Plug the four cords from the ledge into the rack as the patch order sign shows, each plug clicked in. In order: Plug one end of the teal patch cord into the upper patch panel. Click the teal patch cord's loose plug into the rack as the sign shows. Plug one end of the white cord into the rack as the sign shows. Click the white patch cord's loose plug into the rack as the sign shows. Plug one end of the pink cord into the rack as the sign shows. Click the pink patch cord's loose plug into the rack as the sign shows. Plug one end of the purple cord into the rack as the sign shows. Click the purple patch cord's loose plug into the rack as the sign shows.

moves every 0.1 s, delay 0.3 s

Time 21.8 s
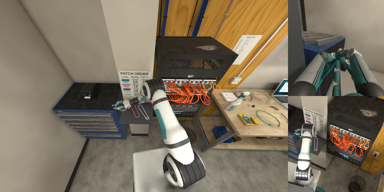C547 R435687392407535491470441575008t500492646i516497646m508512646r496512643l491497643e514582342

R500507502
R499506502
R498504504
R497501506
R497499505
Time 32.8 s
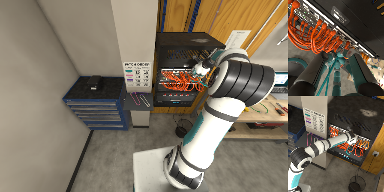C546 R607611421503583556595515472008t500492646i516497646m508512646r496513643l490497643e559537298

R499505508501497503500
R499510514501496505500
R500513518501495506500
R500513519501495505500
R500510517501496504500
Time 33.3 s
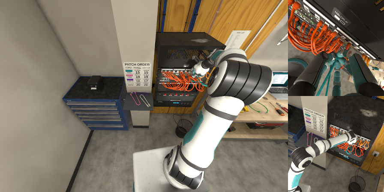C546 R606613423500583556595517474008t500492646i516497646m508512646r496513643l490497643e560538300

R499506511
R499502506
R499500502
hold
hold
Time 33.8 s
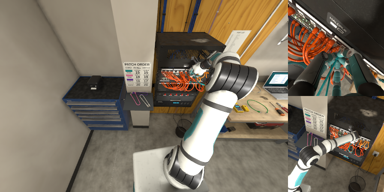C547 R606619432490582556595525481008t500492646i516497646m508512646r496513643l490497643e565544309

hold
R500500501
R500500502
R500500503
R500499502
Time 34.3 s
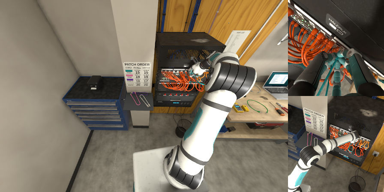C546 R606619433490582557595525481008t500492646i516497646m508512646r496513643l490497643e565544310

R500499501
R501498501
hold
R501498501
hold
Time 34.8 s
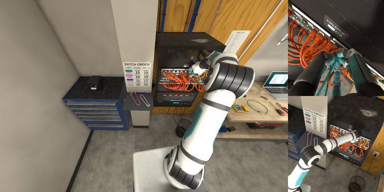C546 R606619435490582556595525481008t500492646i516497646m508512646r496513643l490497643e566545312

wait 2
R501498501
hold
R501498501
R501498501
R501498502
R501498503501500501500
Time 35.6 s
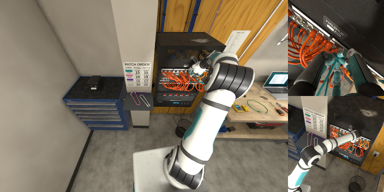C546 R606619435490582556595525481008t500492646i516497646m508512646r496513643l490497643e566545312

R501498502501500503500
R502498502501500504500
R501498502501500498500
R500498503501499492500
R500498503501499496500
R501498502501500502500
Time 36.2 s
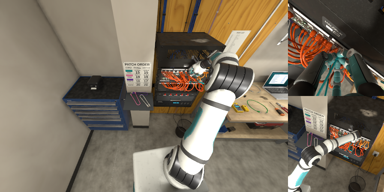C546 R606618435487582556594528481008t500492646i516497645m508512646r496513643l490498643e567546313

R501498501501501503500
R501498501
hold
hold
R500499501504502500500
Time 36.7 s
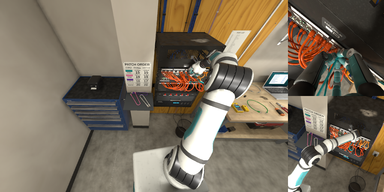C546 R606618436489582556595525481008t500492646i516496646m508512646r496513643l491498643e566546313

R499500501507504500500
R498501502508505500500
R498501502508505500500
R499501502506504500500
R500500503505502500500
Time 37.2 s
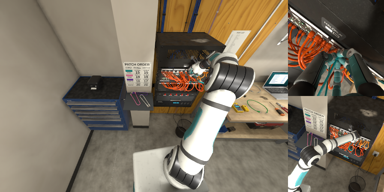C546 R606619436491580560594526480008t500492646i516496646m508512646r496513643l491498643e565545311

hold
R501499503
hold
hold
R501500504503500501500
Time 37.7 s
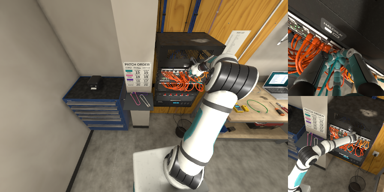C546 R606619437495574567593527477008t500492646i516496646m508512646r496513643l491498643e564543309

R501500504505500501500
R501501505506500500500
R501501505506500500500
R501500505
R501500505
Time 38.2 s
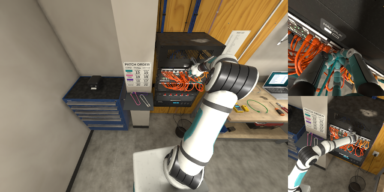C546 R606620437494572569593529478008t500492646i516496646m508512646r496513643l491498643e564543309

hold
hold
hold
Rt500490500i500498501m502502500r494502504l492497504
R502500503t500484501i504496502m505506501r490506505l487495505
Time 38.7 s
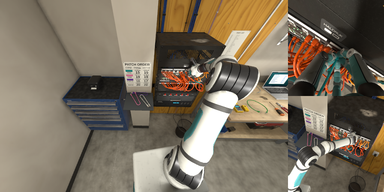C546 R606620438495569572593529479008t500492646i516497646m508512646r496513643l491498643e564543309

R501499501500500500500t500480500i509495501m507509501r487509505l482494505
R499501499t500489500i511496501m505507501r487509503l484495503
R498501497t500496500i512496502m504507501r487509503l488497501
R498502496t500499502i513496504m503506502r487508503
R499502496i513496505m503506502r487508504
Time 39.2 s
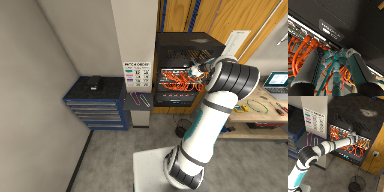C546 R606619438495569572593529479022t500478646i515495645m511514645r492515646l481493647e564543308

R499502496t500499502i512496505l497499501
R499501495i511496504r489507503l499500500
R500498492i510496504m500504501l501500500
R501494488t500498501i509497504r492505502l502501500
R501490484t500499500m500503501r494505502l502501500
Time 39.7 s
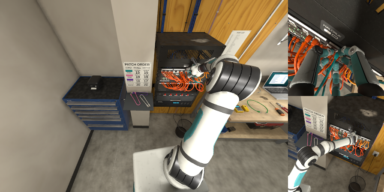C546 R606619437495569572593529479032t500477646i521493645m515519646r485519647l472491647e564542307

R502487477t500501500i496502500m499498500r496504502l502501500
R502487470i493503498r499503501l502501500
R501486463i493503498m499497500r502501500l502501500
R500485458i495502498m499498500r505498499
R500484455r506496498
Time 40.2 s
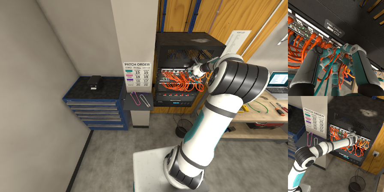C547 R606615430495569572593529479039t500475647i530490649m515522647r479523649l475492647e562539301

R500485455t500500499r506495498l501500499
R501484457
R501483459
R501485467
R501489478
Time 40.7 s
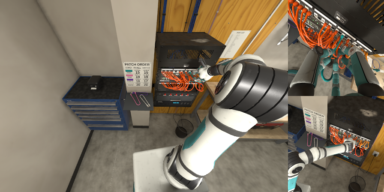C546 R606607409495569572593529479033t500477647i523493647m514519647r484521648l477493647e554532284

R501495489
hold
R500500500
hold
R500499499499500501500t500498501i502499500m501501500r499502500l498499501
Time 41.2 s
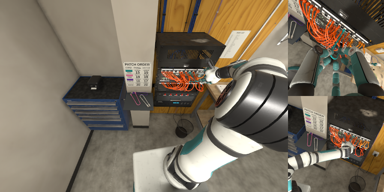C546 R607601394495569572593529479031t500476646i522493647m514519647r486519647l478493646e548530274

R503497499499503506500t500496501i504499500m503503500r498503500l496499501
R506494499499507512500t500496500l496499500
R511492499498512521500
R513492498497515528500i501499500
R515495497496517531500
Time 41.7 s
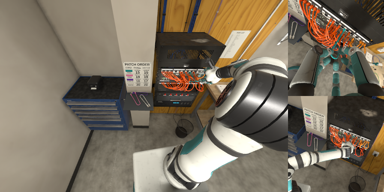C546 R607601394493570571592533477034t500475647i524492647m514520647r485520647l476492647e548530274

R515498497496517532500
R515502498496517532500
R515506498496516532500
R514510497496516533500
R514513497496516533500
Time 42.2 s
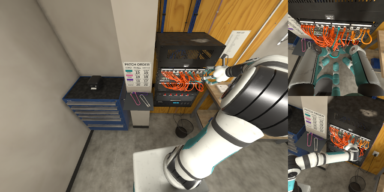C546 R613598393478567571555569452039t500472646i526491647m516522647r484522647l474492646e556531280

R514517497496515533500
R514522497496515533500
R514527497496514532500
R512529499496512531500
R506527505497509524500
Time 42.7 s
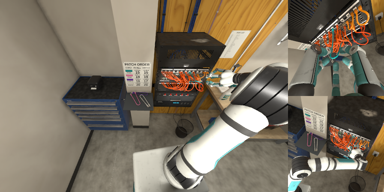C546 R621604392462554575490579439039t500472646i526491647m516522647r484522647l474492646e568536287

R500522510498507516500
R494514512499503508500
R492507510500501502500
R495502506
hold
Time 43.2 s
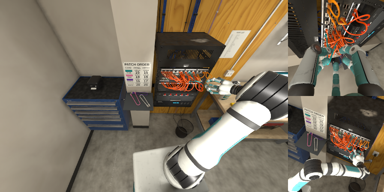C546 R625618394455538581443557441039t500472646i526491647m516522647r484522647l474492646e580543294

hold
R499499498
R498499499
R496500502
R493500505
R489502509
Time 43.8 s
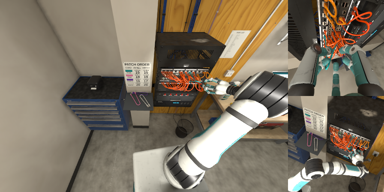C546 R624620398455537581441556442039t500472646i526491647m516522647r484522647l474492646e581544295

R486502512
R485502513
R486502512
R487502511
R488502510
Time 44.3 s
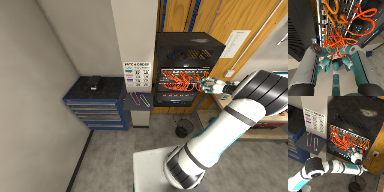C546 R620621402455537581441556442039t500472646i526491647m516522647r484522647l474492646e580544297

R490501507
R494501504
R497500501
R498499500
hold
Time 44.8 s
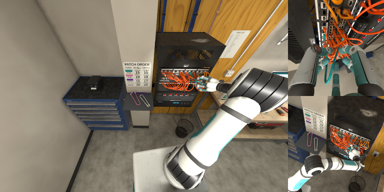C546 R614623408455537581441556442039t500472646i526491647m516522647r484522647l474492646e578544299

hold
Rt500501500i498501500m498498500r501498500l501500500
Rt500505500i495502500m496495500r503495500l505501500
Rt500508500i492503500l508502500
Rt500510500i495502499m496495499r504495499l510503500
Rt500505500i494502499m496495499r504495499l505502500
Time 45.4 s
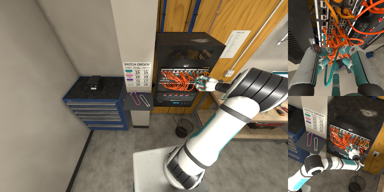C546 R613623409455537581441556442037t500473646i525492647m516521647r485521647l474492646e578544300

Rt500502500i497501500m498497500r502497500l503501500
Rt500507496i488504494m493490494r507490494l511504494
Rt500501500i499500500m499499500r501499500l502500500
Rt500501500i498501499m498497499r502498499l503501499
Rt500508495i488504493m492489492r508490492l512504492
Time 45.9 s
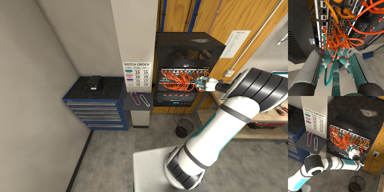C546 R613623409455537581441556442020t500482646i517494646m511515647r489514646l483494647e578544300

Rt500499501i502499502m501501502r499502502l498500502
Rt500502499i497501499m498497499r502497499l503502499
Rt500508495i489504493m492490492r507489492l513505492
Rt500498502i503499502m502503502r498502502l496499502
Rt500496503i506499503r496504503l493499503
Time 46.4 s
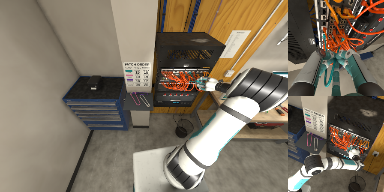C546 R613623409455537581441556442010t500486645i512496644m507510645r493511645l488496645e578544300

Ri507498504m504507503r495505503l492499503
Ri503499502m502503501l496499502
Rm500501500r499501500l499500500
Rr501499500l501500500
Rr501499500
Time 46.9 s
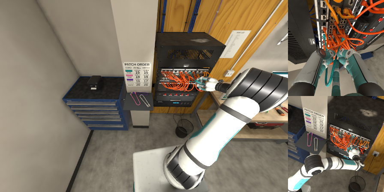C546 R613623409455537581441556442016t500484647i515495646m510513647r490513647l484495647e578544300

R499501501
R499504505500499500500
R498507510499499501500
R498509513499499501500
R498509514499499501500
R497510515499498501500
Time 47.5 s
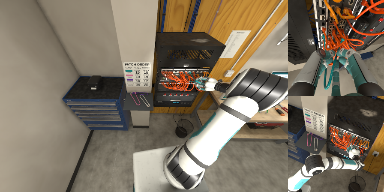C546 R613624411454537581442556441017t500484647i516495647m509513647r490513647l484495647e579545301

R497511516498498501500t500496502l500499500
R497511517t500494503
R496509516499499500500t500493503
R496507514t500491504l497496502
R496504511499500500500t500490504i500500499
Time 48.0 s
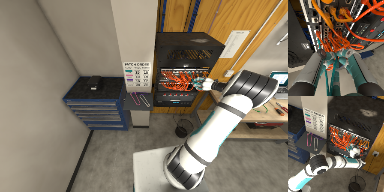C546 R612630418451538578442553438013t500489644i516495647m509513647r491514647l486497645e582550308

Rt500489505r500498499l496495503
R497500507t500489505l495494504
Rt500488505l494494504
Rr501497499l494493505
Rt500488506l493493505
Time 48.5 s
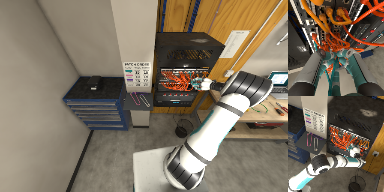C546 R612632420450539578442552437015t500488644i515495646m509513647r490514647l488498644e583553311

Rt500488505i501500501
Rl493494504
Rt500490504
Rr503498498l492494504
Rt500492503l494495503
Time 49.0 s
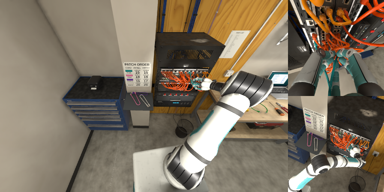C546 R612632420450538578442552437017t500483647i516495646m509513647r489513647l487495646e583553311

R496500506499500501500t500502501i496501500m498497500r504496499l501500501
R497499504498500503500t500505500i495501500m497496500r503496500l503501501
R498498500497501505500t500504500i495502500m497496500r503496500l503501501
R499497496496502507500t500502501i494502499m497495499r503495499l503500501
R500496495496502508500t500501502i493501499m496494499r504494499l504499501
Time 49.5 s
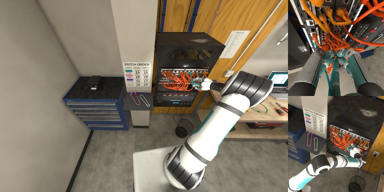C546 R612632420450538578441551437013t500487646i515495647m509512647r491513647l488496645e583553311

R500496496497501507500t500501502i493501500m495494499r504493499l505499501
R500498499498501504500t500502501i491502501m494492500r501497498l507500502
Rt500504500i490502499m493491499l508500500
Rt500505500i489503497l505499499
R498499502t500506500m496493495l504498496
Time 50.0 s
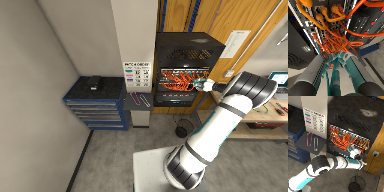C546 R613630416447536577434540436008t500492647i511497650m508510650r492513650l490499648e584552309

R499498498501502497500t500507500i491502497m495492496r504493497l507499497
R500495493503505493500t500516489i470508482m483474482r516478484l530506484
R502493487505507489500t500528476i453513463m472460464r525467468l546511467
R503491482506508487500t500534468i445515448m466452448r529460455l554513451
R504492480509508484500t500532471i448514449m466451447r527459454l553511450
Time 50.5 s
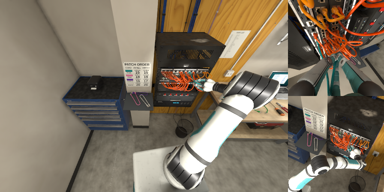C546 R613630414450536578434542438006t500495650i511499652m506510652r490513649l489500650e583551307

R505497482512506480500
R506503485515503477500
R508507488517501475500
R508510489519501474500m467452447
R508511489519500473500
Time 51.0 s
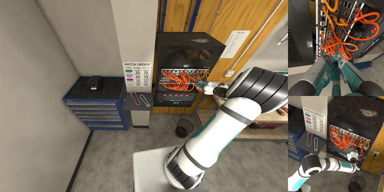C546 R616627406472534590444570456003t500497647i507501650m506510652r493513649l493501650e576542298

R507509490516500476500
R505507492512500482500
R503504494508500489500
hold
hold
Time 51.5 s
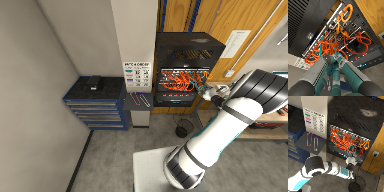C547 R621632402484514598483597483003t500497647i507501650m505510652r494513649l493501650e580544298

hold
hold
hold
R496498496503502492500
R493497495506505484500
R491496494507508479500
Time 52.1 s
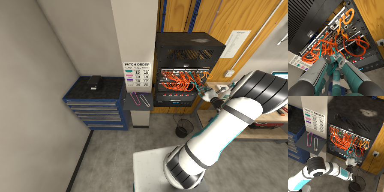C546 R621633401486511598490599487003t500497647i507500650m505510652r493513649l493501650e582546299

R491498495507509477500
R491500495508509476500
R491501496508509476500
R492503497507508478500l552512450
R493503498506507481500
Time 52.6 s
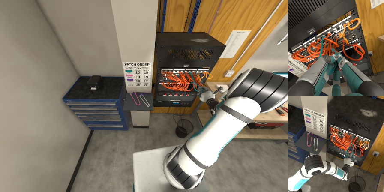C546 R619632400499504600517598496003t500497647i507501650m505510652r493513649l493501650e578544300

R496502497504504489500
hold
hold
R499499498
hold
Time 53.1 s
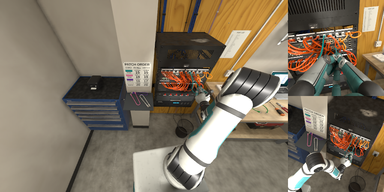C547 R616633399513491599550586501003t500497647i507501650m505510652r493513649l493501650e578546305

R500498499500494498500
R503496499499487495500
R505492500498486495500
R505488501497489497500
R503487503497493499500
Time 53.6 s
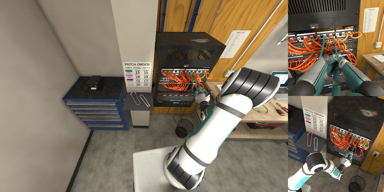C547 R616632400510491599552585502003t500497647i507501650m505510652r493513649l493501650e579547305

R502487506497496499500
R501490508498497500500
R500493510
R500496508
hold
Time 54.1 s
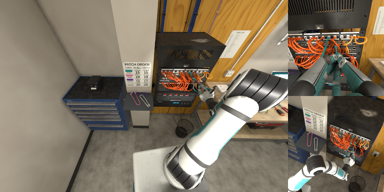C546 R618627402495496600555583507003t500497647i507501650m505510652r493513649l493501650e580546301

hold
hold
hold
hold
hold
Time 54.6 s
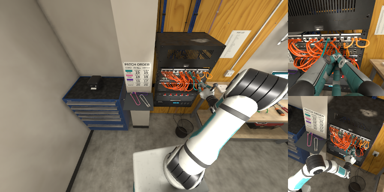C546 R618626405493496600555583507003t500497647i507501650m505510652r493513649l493501650e579546302

hold
R500497500496500503500
R501496503492500506500
R500497506493500505500
R498500508496500503500
R498501508
R498501506
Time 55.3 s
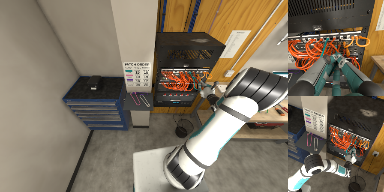C546 R619625407493503600550586501003t500497647i507501650m505510652r493513649l493501650e578544301

R499500503
hold
hold
hold
R499500502501500497500
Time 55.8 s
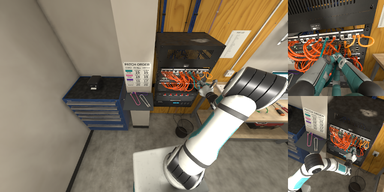C546 R618626411493505600549587499003t500497647i507501650m505510652r493513649l493501650e577544302

R498501505502500495500
hold
hold
hold
hold
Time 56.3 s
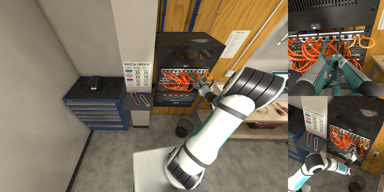C546 R618627412493504600552585500003t500497647i507501650m505510652r493513649l493501650e577545303

R498499500501499496500
R498499501501498494500
R499499500500499496500
R499500500
hold
hold
